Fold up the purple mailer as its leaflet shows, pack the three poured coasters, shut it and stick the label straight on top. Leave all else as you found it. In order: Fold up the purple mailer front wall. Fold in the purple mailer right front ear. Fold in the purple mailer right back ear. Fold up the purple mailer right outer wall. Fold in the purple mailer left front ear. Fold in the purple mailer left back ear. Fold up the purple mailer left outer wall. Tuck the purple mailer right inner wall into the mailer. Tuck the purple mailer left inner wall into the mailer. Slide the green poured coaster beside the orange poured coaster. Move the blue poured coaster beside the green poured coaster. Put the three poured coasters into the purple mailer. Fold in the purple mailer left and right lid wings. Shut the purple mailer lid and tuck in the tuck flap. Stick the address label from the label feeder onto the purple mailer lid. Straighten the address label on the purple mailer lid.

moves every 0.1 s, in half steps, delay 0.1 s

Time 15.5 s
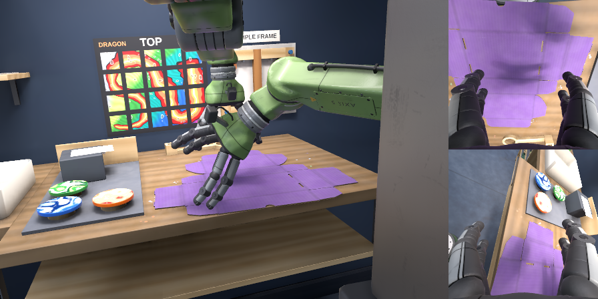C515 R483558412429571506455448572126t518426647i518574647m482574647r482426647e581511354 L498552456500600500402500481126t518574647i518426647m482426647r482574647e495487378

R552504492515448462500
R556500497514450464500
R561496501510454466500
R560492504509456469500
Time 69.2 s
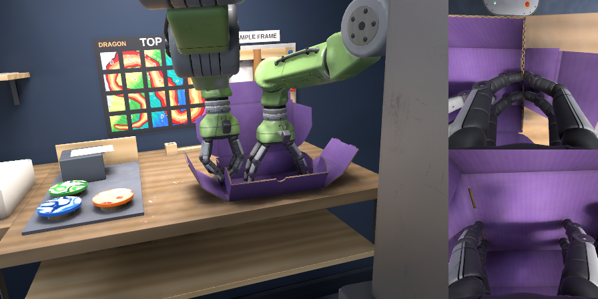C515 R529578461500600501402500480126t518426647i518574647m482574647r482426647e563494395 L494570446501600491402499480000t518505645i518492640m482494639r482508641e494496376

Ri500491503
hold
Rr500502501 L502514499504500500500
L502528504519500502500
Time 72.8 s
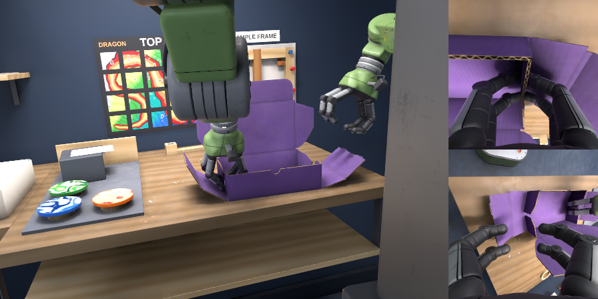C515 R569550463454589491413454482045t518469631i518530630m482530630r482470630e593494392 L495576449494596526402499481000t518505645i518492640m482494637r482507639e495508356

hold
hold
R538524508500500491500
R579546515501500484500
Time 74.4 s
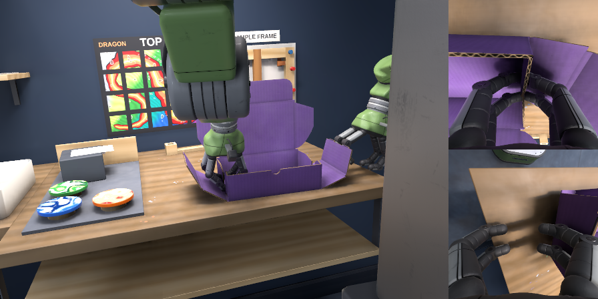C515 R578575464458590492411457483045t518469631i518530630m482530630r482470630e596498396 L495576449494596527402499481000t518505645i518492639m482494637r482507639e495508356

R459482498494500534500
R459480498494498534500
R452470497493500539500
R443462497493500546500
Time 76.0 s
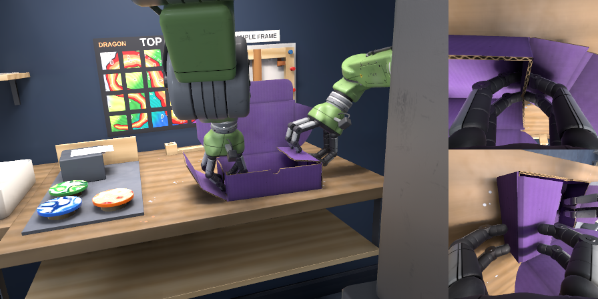C515 R545568463448585498417449478045t518469631i518530630m482530631r482470630e585501389 L495576449494596526402499481000t518505645i518492640m482494637r482507639e495508357

R493514499517504467500i500502502
hold
hold
hold
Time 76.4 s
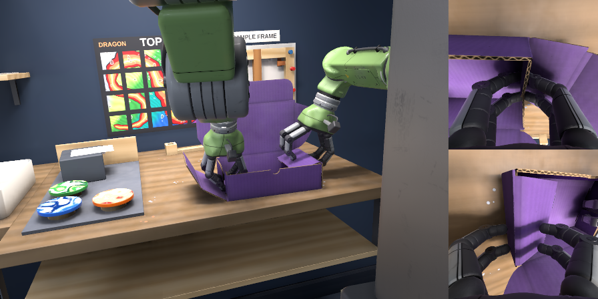C515 R544570463461592506410463477047t518469631i518532631m482531630r482470630e583503385 L495576449494596526402499481000t518504645i518491640m482494637r482507639e495508357

R501512502514504488500t500506500i500501500m500495500r500505500
R500518500529506481500
R500520500535508481500m500495500
R502516504534508483500t500503500i500499500m500495500r500505500
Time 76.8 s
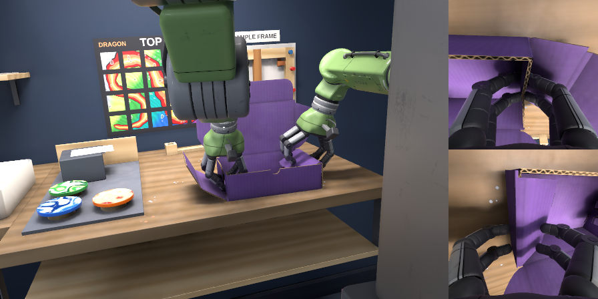C515 R545572463470593522406476475043t518475631i518534631m482527630r482474630e582507376 L495576449494596526402499481000t518504645i518491640m482494637r482507639e495508357

R504516504535506485500m500495500r500505500
R505514506535508485500m500495500
R505512506534510488500t500502500m500495500r500505500
R505510506534510488500m500495500r500505500
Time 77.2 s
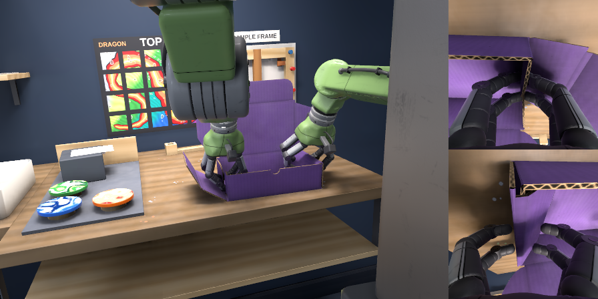C515 R546575465481587545403491477041t518477631i518534631m482521630r482479630e583512365 L495576449494596526402499481000t518504645i518491640m482494637r482507639e495508357

R505512506534510488500t500502500m500500501
R505510506532512489500t500502500m500501500r500505500
R505510506522510489500t500503500m500500499r500505500
R504510507509508491500m500500499
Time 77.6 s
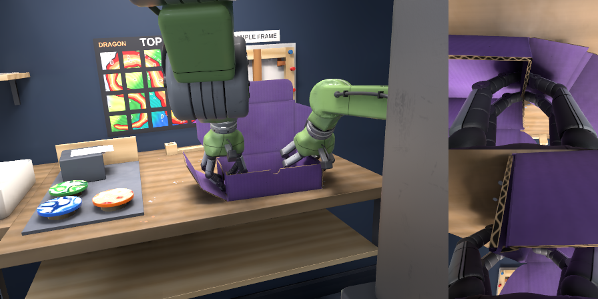C515 R548576466491577564401503483038t518479631i518533631m482522631r482485630e584514358 L495576449494596527402499481000t518504645i518491640m482494637r482507639e495508357

Rt500503500r500505500
R500504504500502496500m500500501r500505500
R501504502t500502500m500500501
R502504499t500502500r500499500
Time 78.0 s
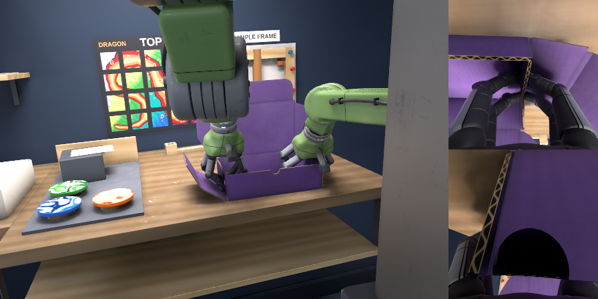C515 R548576467495576565401506485035t518482631i518533631m482524631r482488631e584514359 L495576449494596526402499481000t518504645i518491640m482494637r482507639e495508357

Rt500502500
R500502500t500502500m500499499
Rt500502500
Rt500502500
hold
Rt500501500
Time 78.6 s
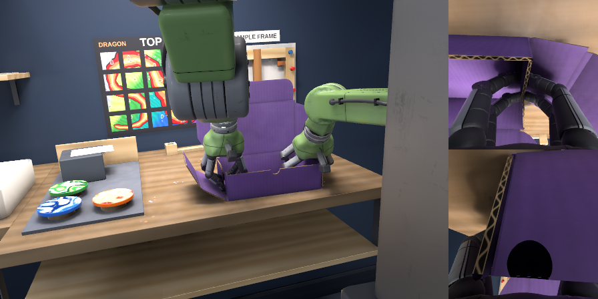C515 R548576467495576565401506485032t518486631i518533631m482524631r482487631e584514358 L495576449494596526402499481000t518504645i518491640m482494637r482507639e495508357

Rt500501500
hold
Rt500500498i500493498m500494497r500506497
Rt500506494i500481493m500483492r500515491
Rt500513490i500471486m500474485r500524483
Rt500515490i500470484m500472482r500526480
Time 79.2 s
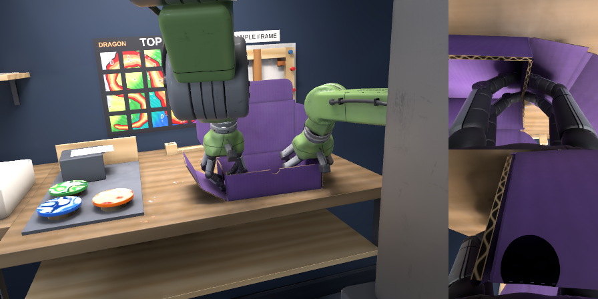C515 R548576467495576565401506486022t518489627i518527630m482520629r482490629e584514358 L495576449494596526402499481000t518504645i518491640m482494637r482507639e495508357

R500502500500500500500t500512492i500473485r500526480
Rt500508495i500485493m500480487r500522483
Ri500488495m500480488
hold
Ri500487494
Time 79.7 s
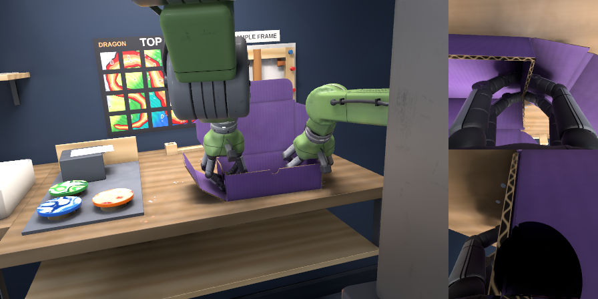C515 R549577467495576564401506486006t518493626i518515625m482514627r482493628e584515358 L495576449494596526402499481000t518504645i518491640m482494637r482507639e495508357

R496506500503500501500i500487493
R496514500504502500500
R494518501509502500500
R495524503514500502500
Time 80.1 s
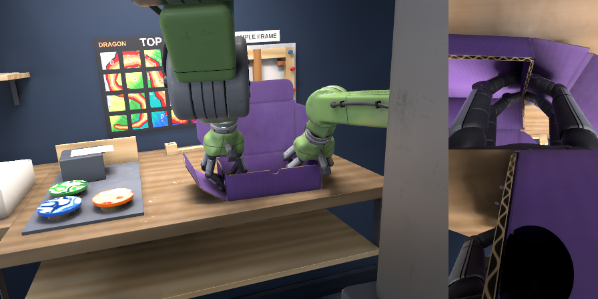C515 R548577467495574567401506487006t518493625i518514624m482514628r482493628e584515358 L495576449494596527402499481000t518505645i518491640m482494637r482507639e495508357

R495528503514500502500t500508496
R496530500512500501500t500508495i500488495m500480486
R496530500512500501500
R498530501
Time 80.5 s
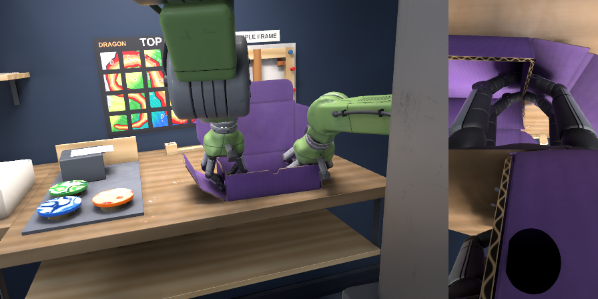C515 R548577468494570571401505487006t518492625i518514625m482514628r482493628e584515357 L495576449494596527402499481000t518505645i518491640m482494638r482507639e495508357

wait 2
Rt500506497i500491497m500485491r500517489
Rt500502499i500497499m500495498r500506497
Rt500499500i500501500m500501500r500501500
Rt500499500r500499500
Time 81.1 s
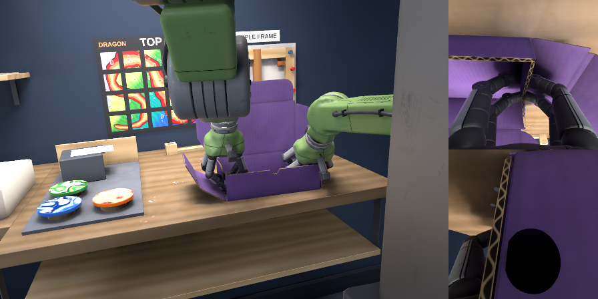C515 R548577467494570571401505487006t518491625i518513625m482514628r482492628e584516357 L495576449494596527402499481000t518505645i518491640m482494638r482507639e495508357

Rt500498500i500503500m500503500r500499500
Rt500498500i500503500m500503500r500499500
Rt500492502i500508502m500507501r500492501
R502528499t500484505i500514506m500513502r500481501
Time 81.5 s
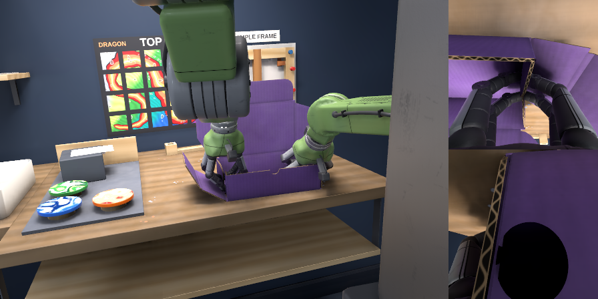C515 R547578468493570571401505486012t518488625i518516625m482516628r482489628e584516357 L495576449494596527402499481000t518504645i518491640m482494638r482507639e495508357

Rt500479506i500516509m500514502r500476501
Rt500487504i500511505m500510502r500485501
Ri500510504r500494501
R504528500i500512505r500501501
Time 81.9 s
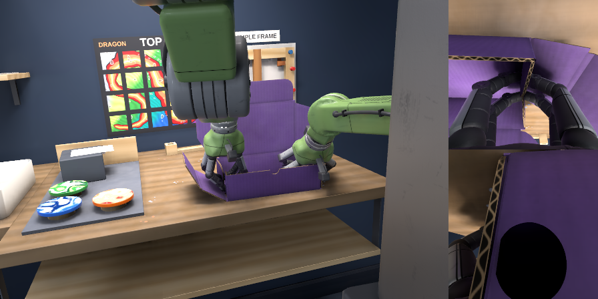C515 R547578468492570571401504485040t518469631i518525629m482530630r482468630e584516357 L495576449494596527402499481000t518504645i518491640m482494638r482507639e495508357

Ri500513505
Rt500501499i500514505
R504524500508504498500i500515505
R504510500501504497500i500516506
R504492500492504497500i500517506
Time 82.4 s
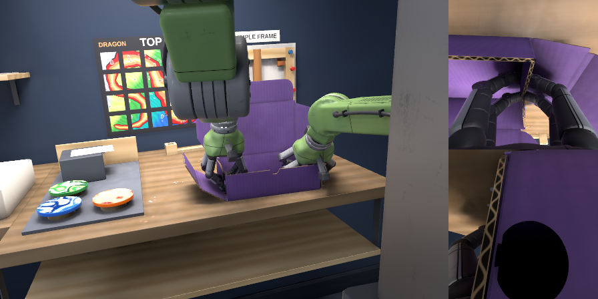C515 R548577467493571570401504486044t518470630i518529630m482530630r482470631e584515357 L495576449494596527402499481000t518504645i518491640m482494638r482507639e495508357

R503462496477496503500i500516505
R499440494461490508500i500511503
R504442489452488510500i500494497
R512458488446490509500i500487496
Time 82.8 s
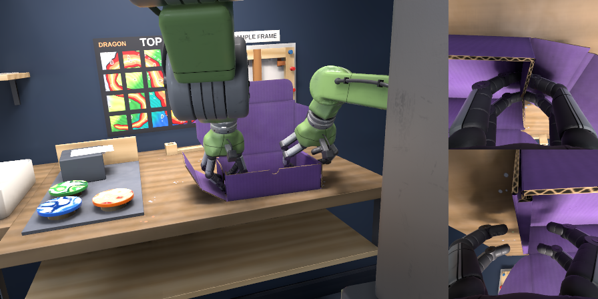C515 R549568465487586549402496481058t518470630i518544635m482530630r482470631e584511362 L495576449494596526402499481000t518504645i518491640m482494638r482507639e495508357

R519478488445492505500i500487496e491468578
R522488489444496503500e491464587
R525494488443496501500e493458590
R523494489449496501500
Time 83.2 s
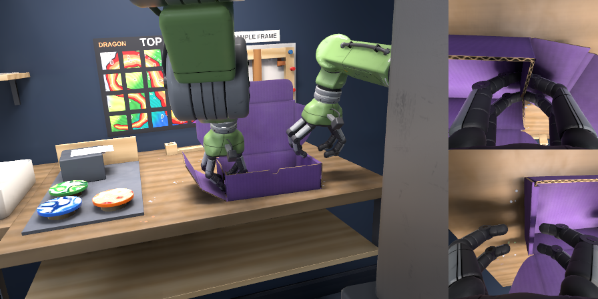C515 R553566461483598512403486481045t518470630i518531631m482530630r482470631e582504379 L495576449494596526402499481000t518504645i518491640m482494638r482507639e495508357

R514496493467498501500
hold
hold
hold
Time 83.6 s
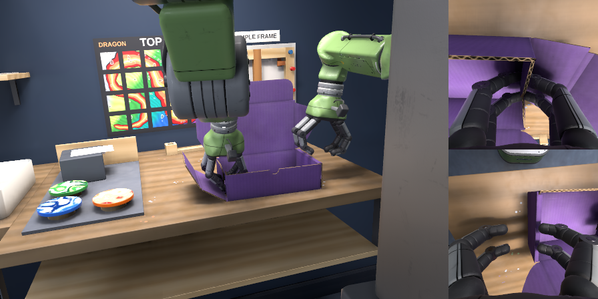C515 R556565459483599497403483483045t518470630i518531631m482530630r482470631e582500386 L495576449494596526402499481000t518504645i518491640m482494638r482507639e495508357

hold
R498502501
R498510501
R497520504500498500500
R497524504
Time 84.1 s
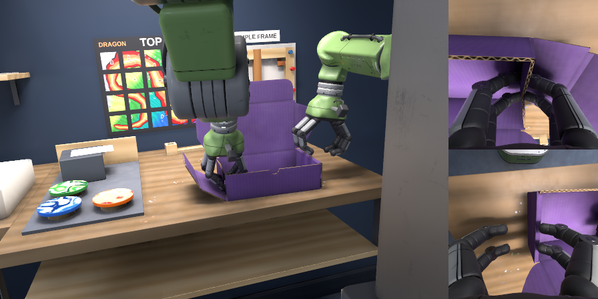C515 R555566459483599497403483482045t518470630i518531631m482530630r482470631e582500387 L495576449494596526402499481000t518504645i518491640m482494638r482507639e495508357

R498526501
R502532499
R504538498
R504538498i500500504m500501503
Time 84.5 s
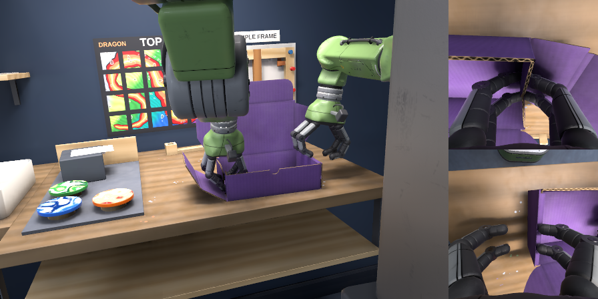C515 R555568460481598498404481481045t518470630i518531627m482530628r482470631e582500387 L495576449494596527402500481000t517504645i518491640m482494638r482507639e495508357

Rm500500504
R504536498i500500506m500501505
Ri500500507m500501506
R504534498i500500508m500501507
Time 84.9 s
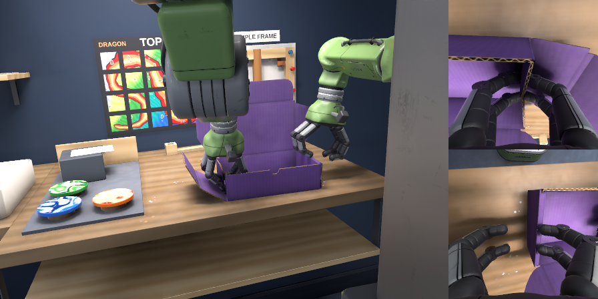C515 R555568460480598498404480481045t518470630i518531626m482530627r482470631e582500387 L495576449494596527402500481000t517504645i518491640m482494638r482507639e495508357

R504524498
R504514498i500500508m500501507
R501508497i500500507
R494500496498502492500
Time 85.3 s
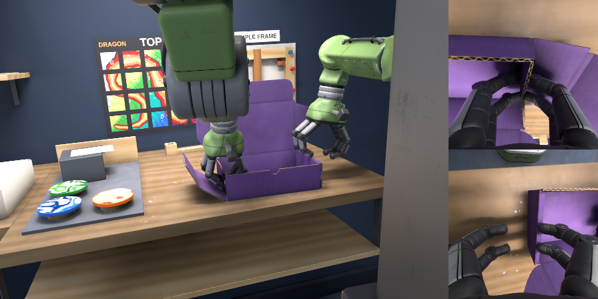C515 R555567460481598498404481481045t518470630i518531632m482530632r482470631e582500387 L495576449494596526402499481000t518504645i518491640m482494638r482507639e495508357

R467500492501502479500
R441510489505500469500
R446548491505500473500i500502500m500500499
R467578496i500500496m500499497
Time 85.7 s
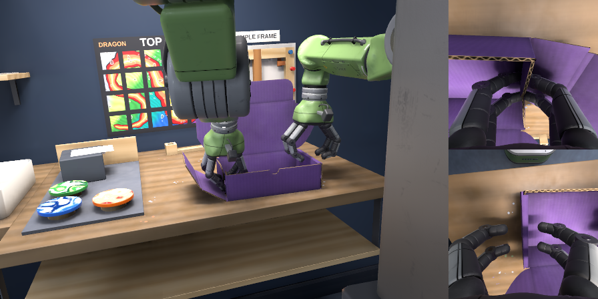C515 R547570458497600499402497482045t518470630i518531635m482531634r482470631e575500387 L495576449494596526402499481000t518504645i518491640m482494638r482507639e495508357

R487572497502500495500m500499496
R497546499502500499500
R498532501
R498528501i500500499
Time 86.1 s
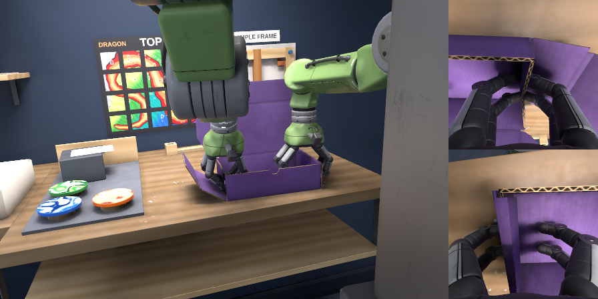C515 R545582458499600500402499482044t518470630i518530630m482530630r482470631e573501389 L495576449494596526402499481000t518504645i518491640m482494638r482507639e495508357

R498518501
Ri500502502
Rm500502502
Ri500503503m500503503
Ri500504503r500499500 L498522496t501491496i500513494m500511495r500488495
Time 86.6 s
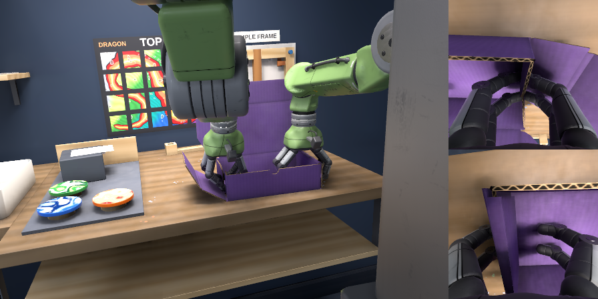C515 R545582458498600501402498481043t518470630i518529629m482529629r482470630e573501389 L495576449494596526402499481000t518504645i518491640m482494638r482507639e495508357

L496508497t500497499i500505499m500504499r500496499
Ri500504504m500504503 L493492499497502499500t500501500i500499500m500499500r500501500
R503514496i500505505m500504504 L494484501t500501500
Rr500499501 L497472504497502499500t500501500i500498499m500499499r500501499
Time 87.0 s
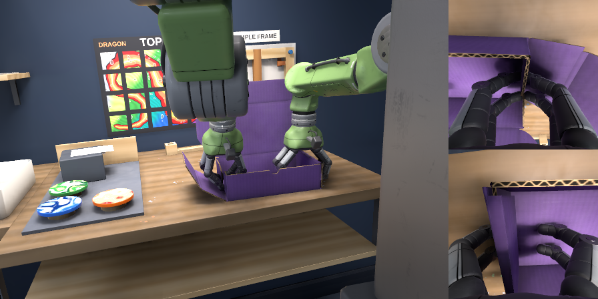C515 R545582459497600500402498481043t518470630i518529629m482529629r482470630e573501389 L494575449495597525402499481001t517506646i518489641m482492639r482509640e494508356

Ri500506505m500505505 L500434504489500496500t500501501i500498499m500498499r500502499
L494402505482500491500t500518504i500494496m500493497r500506496
Ri500506505m500505504r500501500 L471402501482502478500t501532503i500491494m500488495r500511493
Rm500505504 L447428493483504461500t501534501i500488493m500485495r500514493
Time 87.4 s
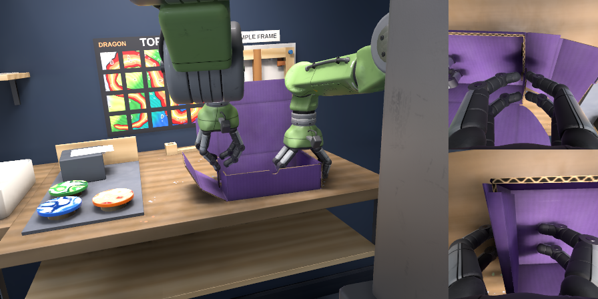C515 R545582459497600501402497481044t518470630i518530630m482530630r482469631e573501389 L491558450503599517402506482021t518522649i518485637m482487635r482514636e492502362

Ri500506505 L430458485487504451500t501524498i500485494m500483496r500516495
Ri500506504 L420476483490504447500t500512498i500487497m500486498r500513498
L408494481494504452500t500505498i500492498m500491498r500508499e427482525
Rm500505503 L400512478498502459500m500496499e424486522
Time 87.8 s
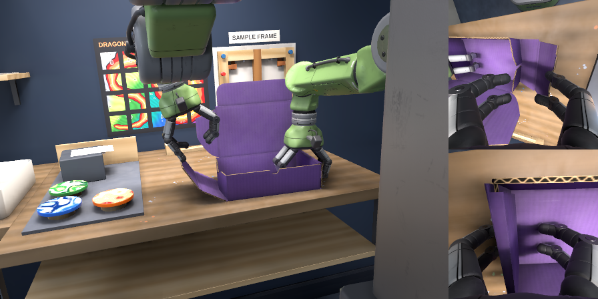C515 R545582459497600500402497481044t518470630i518530630m482530630r482470631e574501389 L476552446538592510409539484059t518546648i518470631m482470631r482530631e479496367

Re497504499 L410544480500502469500t500498498e430494521
L431566487502500477500t500497500
L465570493501500484500t500496499
Ri500507505 L497558499501500488500t500498498
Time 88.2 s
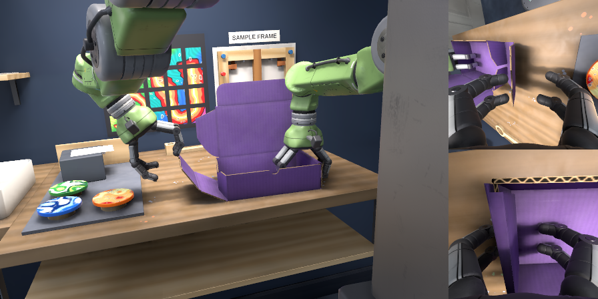C515 R545582459497600500402497481044t518470630i518530630m482530630r482470631e574501389 L462563442556583510419556485058t518543646i518470631m482469631r482531631e466495372

L521536503502500490500t500496495
Rm500506504 L534514506503498492500t500496494
L547502510504498489500t500496494
Ri500508505 L560498513503500483500t500496494
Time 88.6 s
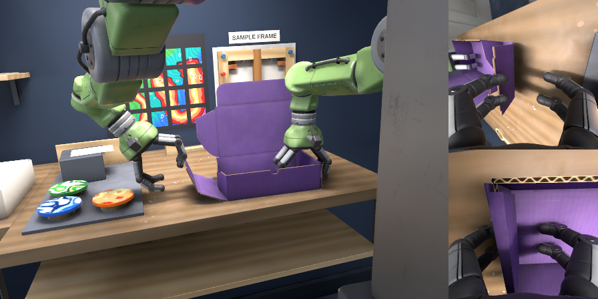C515 R545582459497600500402497481044t518470630i518530630m482530631r482470631e574501389 L468567444562577512424563486052t518538640i518470631m482470630r482531631e466496373

Rm500506503 L562498516504500476500t500496494
L561498519506500472500t500496494
Ri500508504m500506503 L559506520508500471500t500496495
L560514522512500474500t500496496
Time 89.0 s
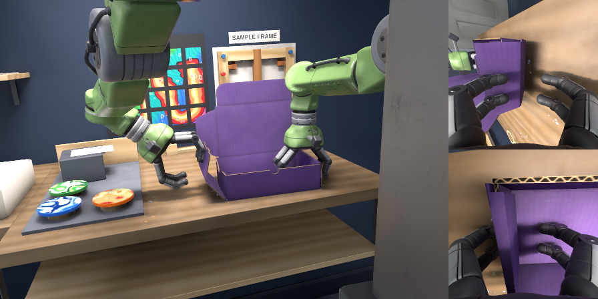C515 R545582459497600500402497481044t518470630i518530630m482530631r482470631e574501389 L481567448576564515437577489048t518533633i518470631m482469631r482531631e467496377

L549512518508500485500
L540508514503500496500
Rm500507503 L535498512495500509500
L534492510489500519500
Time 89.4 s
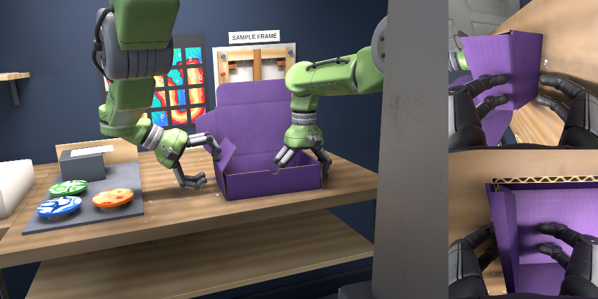C515 R545582459497600500402497481044t518470630i518530630m482530631r482470631e574501389 L490568451579560516441580491045t518531631i518470630m482469630r482531631e469496379

Ri500509505 L532488511489498528500
L529492510493498535500
L529502508502498541500
L526512507510498544500i500498501
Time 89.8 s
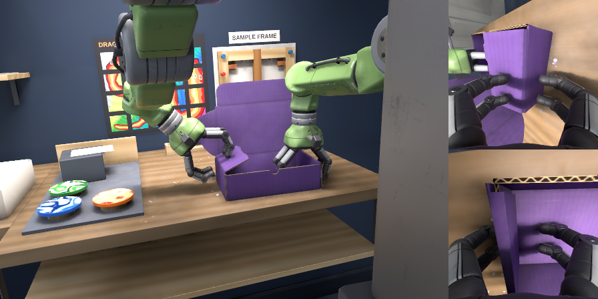C515 R545582459497600500402497481045t518470630i518530630m482531631r482470631e574501389 L495567453562577514424564487044t518531631i518471630m482470630r482531631e478499374

L520520504510498548500i500498502
L513520503507496550500
L505512502504496536500
hold
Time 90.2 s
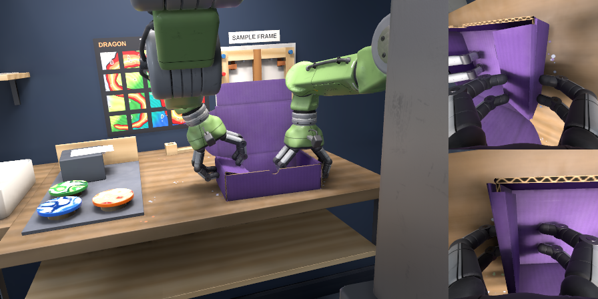C515 R545582459497600500402497481045t518470630i518531630m482531631r482470631e574501389 L498570454535592519408538488046t518531631i518468631m482469631r482531631e487503367

L498502501
hold
Rm500505503 Li500501500
hold
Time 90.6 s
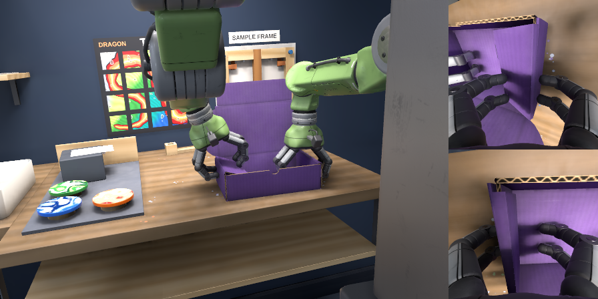C515 R545582459497600500402497481045t518470630i518531630m482531631r482470631e574501389 L497570454534592519408537488046t518531631i518468631m482469631r482531631e487503367

Li500502500
L499506498504498507500t500494500i500499500m500505500r500495499
L496514497514496520500
L494518496523496529500m500505500r500495500
